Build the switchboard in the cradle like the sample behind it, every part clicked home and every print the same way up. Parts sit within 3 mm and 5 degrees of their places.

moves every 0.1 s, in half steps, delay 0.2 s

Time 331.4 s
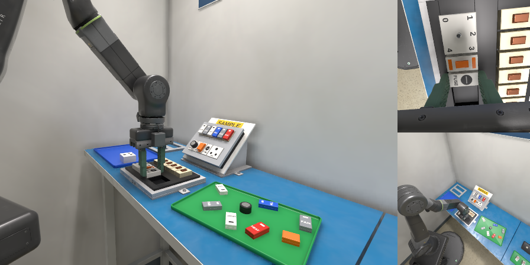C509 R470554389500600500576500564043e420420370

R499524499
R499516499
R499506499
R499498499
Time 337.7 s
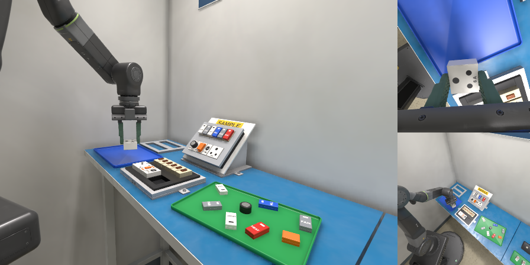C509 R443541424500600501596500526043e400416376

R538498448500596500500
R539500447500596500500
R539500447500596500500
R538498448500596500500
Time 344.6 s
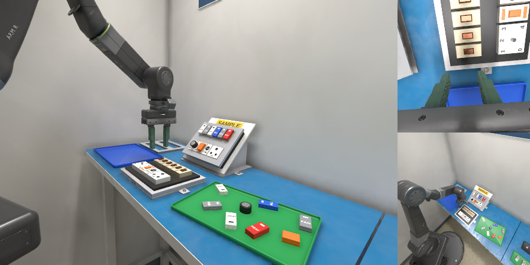C509 R468543427500600500423500436042e414423384

R476498620501502501500
R477500622
R477500622
R476500620501500499500
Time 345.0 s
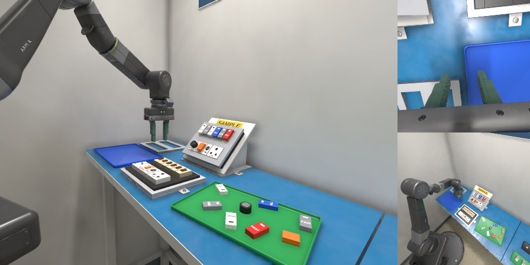C509 R463543451500600500423500436042e412431398

R477500619
R478502609
R482506596
R486508570
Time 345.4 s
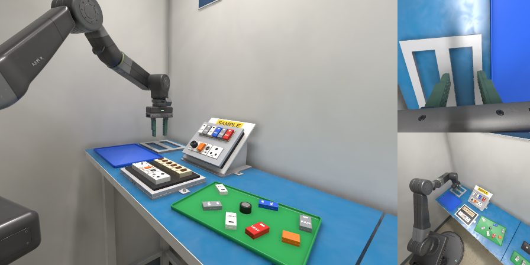C509 R458544478500600499423500437042e411444413

R491508546
R494504522
hold
R500498497
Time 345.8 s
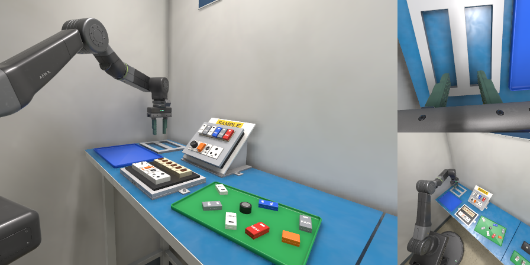C509 R455545496500600499423500437042e410455422

hold
hold
hold
hold
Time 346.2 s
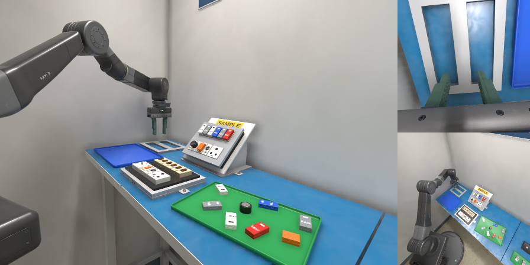C509 R455546498500600500423500437042e410456423

R503498497
hold
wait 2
R504516490500502500500
R509532484
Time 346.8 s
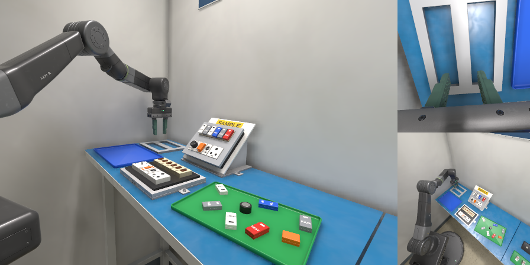C509 R455546498500600500423500437042e410456423

R512540484
R509540487
R504538490
R501534496
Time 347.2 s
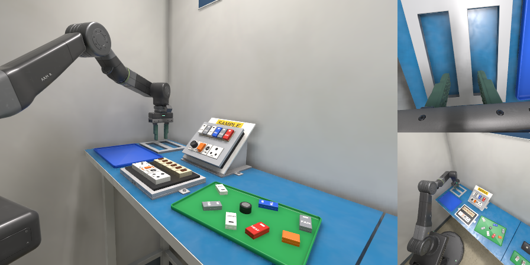C509 R457551496500600500422500437042e411457423

R500520497
hold
hold
R499498499500500500460
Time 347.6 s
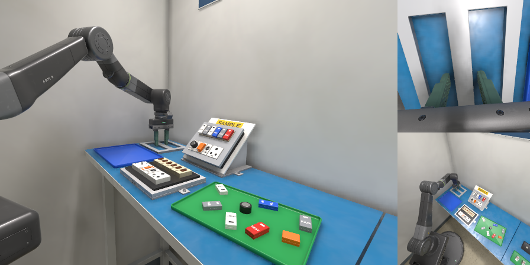C509 R457559495500600500422500437042e413459424

R499500499500500500460
R499498499500500500460
hold
R501498499500500500468
